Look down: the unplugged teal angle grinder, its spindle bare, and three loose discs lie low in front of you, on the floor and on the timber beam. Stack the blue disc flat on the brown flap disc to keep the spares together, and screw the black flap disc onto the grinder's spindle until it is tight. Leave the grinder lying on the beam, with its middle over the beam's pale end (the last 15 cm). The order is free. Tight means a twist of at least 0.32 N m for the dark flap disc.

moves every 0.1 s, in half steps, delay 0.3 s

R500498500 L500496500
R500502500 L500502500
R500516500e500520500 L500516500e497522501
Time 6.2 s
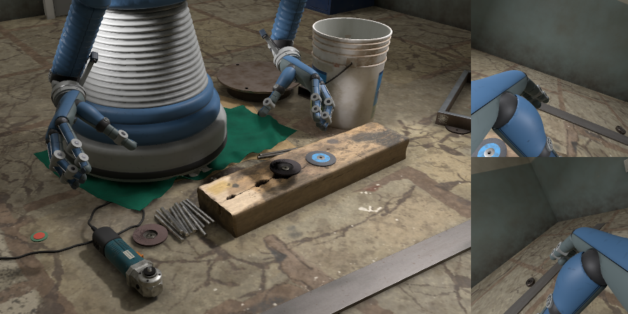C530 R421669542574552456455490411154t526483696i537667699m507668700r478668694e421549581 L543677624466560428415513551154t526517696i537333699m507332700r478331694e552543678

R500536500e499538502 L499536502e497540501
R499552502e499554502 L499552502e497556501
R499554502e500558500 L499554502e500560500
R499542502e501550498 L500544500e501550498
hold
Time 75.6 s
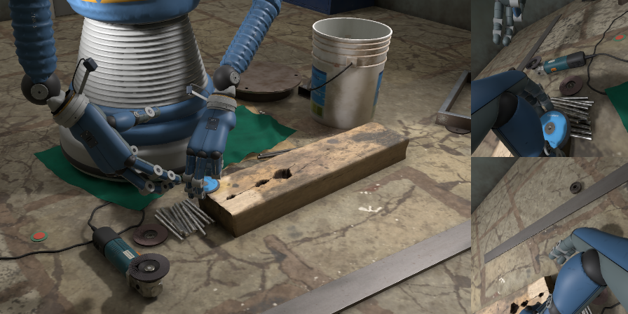C530 R454664545568537563526568432154t527482696i542667698m511668699r482564607e391514546 L477721597500600500529500596093t527485698i542366700m511365700r482435596e531587702

hold
Li499507500r500498498
L501498503
hold
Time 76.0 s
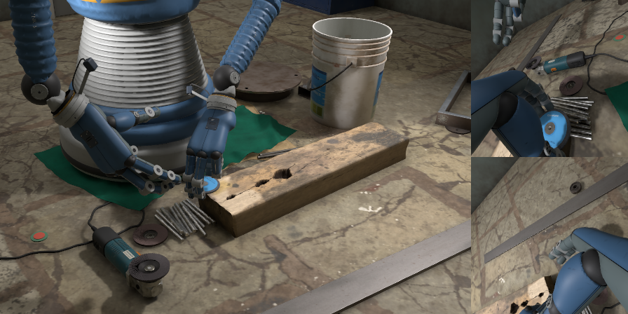C530 R454664545568537563526568432154t527482696i542667698m511668699r482564607e391514546 L477721597500600500529500596093t527485698i542366700m511365700r482433591e531587702

hold
Rt500508501i500487501m500491500 L501484503
Rt500512501i500483501m500487500 L502468501
Rt500511501i500486500m500487500 L508442496
Rt500513500m500487500 L511422491499500502500
Rt500506500i500496500m500494500 L518410489499498510500
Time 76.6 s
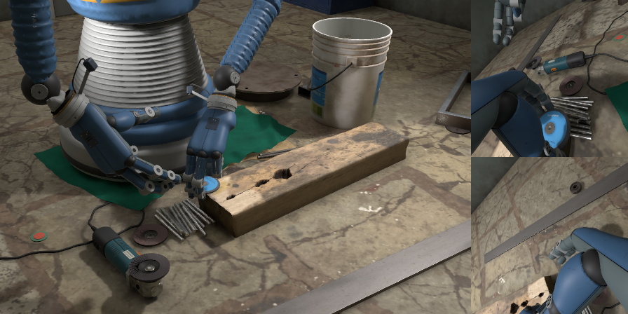C530 R454664545568537563526568432146t527488697i542658700m511663699r482564607e391514546 L478720597500600500529500596093t527484698i542366700m511365700r482432591e532586703

Rt500506500m500494500 L524410491496494518500
Rt500503501i500496501m500498501r500500499 L529418495492490529500
Rt500507501i500496501m500496501r500501497 L530430499489488539500e553476543
Rt500501500i501500500m500499500r500501500 L529440501487486546500e545482549
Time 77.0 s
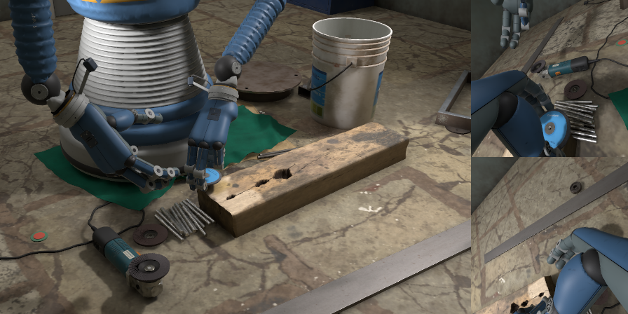C530 R454664545568537563526568432121t527501698i541647699m511649699r482564607e391514546 L480710596499600499528502596093t527484698i542366700m511365700r482432591e540582705

Ri500501500r500500501 L531444502485484550500
L532444498483482551500
R501496504 L534446499483480551500
R509494518503502497500 L534446499483480551500
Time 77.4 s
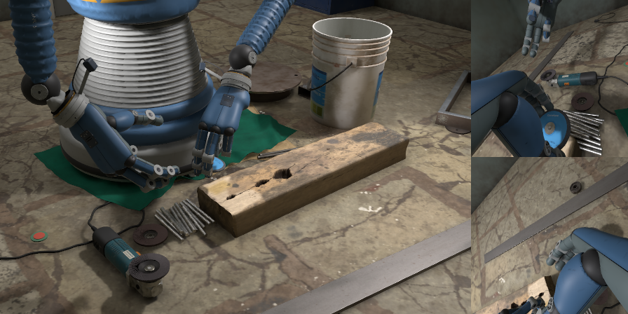C530 R454664545568537563526568432114t527505698i542645700m511646700r482565605e391514546 L483700595481598493521511597093t527485698i542366700m511365700r482432591e548579713

R516492533508504496500 L534448501485482550500
R525492546511504493500 L533448503485482550500
R528492554511506491500 L530448504485484550500
R530492556514504490500 L530450504485484550500e508486484
